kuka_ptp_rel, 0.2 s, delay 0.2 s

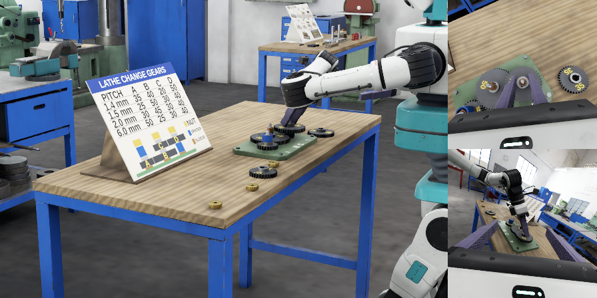R joints -13 7 36 137 96 -84 117, 366 -179 1035, 56 82 -7, 81 -54 22, 128. L joints 75 15 -81 103 -135 84 66, 525 -45 932, 54 -19 -82, -33 -94 0, 32. Torso joints 359. Base. Camera -395 2007 1441, 48 -84 -26, -87 -50 0

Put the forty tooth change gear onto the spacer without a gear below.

L: GRIP(59.5)
